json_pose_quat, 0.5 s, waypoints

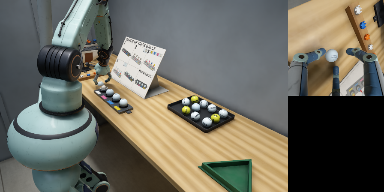R 188 519 36, -11 49 -86, 75 61 26, 61, tips 0 -39 147, 33 20 147, -33 19 147. Base. Camera -10 -803 585, 32 83 -46, 94 -35 0
{"arm": {"position": [0.188, 0.519, 0.036], "rotation": [0.152, -0.386, -0.885, -0.211], "gripper": 0.061, "thumb": [0.000, -0.039, 0.147], "index": [0.033, 0.020, 0.147], "middle": [-0.033, 0.019, 0.147]}, "base": [0.000, 0.000, 0.000]}

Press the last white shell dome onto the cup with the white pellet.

{"arm": {"position": [0.185, 0.530, 0.020], "rotation": [0.152, -0.387, -0.885, -0.212], "gripper": 0.045, "thumb": [0.000, -0.032, 0.147], "index": [0.029, 0.016, 0.147], "middle": [-0.028, 0.017, 0.147]}}
